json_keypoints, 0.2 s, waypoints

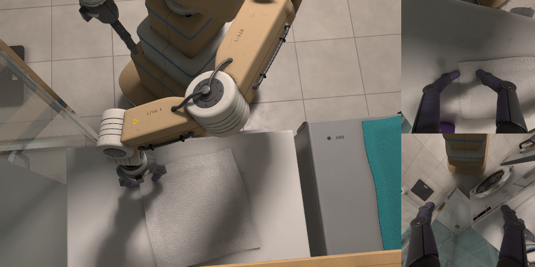R 283 25 1068, 0 0 -100, 0 100 0, 126, tips 0 -74 146, 0 74 147. L 480 275 869, 8 13 -99, -84 54 0, 30, tips 0 23 146, 0 -23 147. Camera 495 472 1935, -18 -15 -97, -65 76 0
{"right": {"points": [283.0, 25.5, 1187.9, 282.7, -47.8, 1068.0, 282.7, 98.3, 1067.8], "thumb": [0.0, -74.4, 146.1], "index": [0.0, 73.6, 146.7]}, "left": {"points": [469.9, 259.6, 987.7, 458.6, 288.7, 869.1, 500.7, 261.6, 869.0], "thumb": [0.0, 23.3, 146.3], "index": [0.0, -23.4, 146.8]}}

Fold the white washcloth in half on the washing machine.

{"right": {"points": [283.2, 25.4, 1187.8, 283.1, -47.7, 1067.9, 283.0, 98.4, 1067.7]}, "left": {"points": [467.2, 261.4, 986.0, 460.3, 287.5, 867.4, 494.2, 265.8, 867.4], "thumb": [0.0, 17.3, 146.3], "index": [0.0, -18.4, 146.8]}}
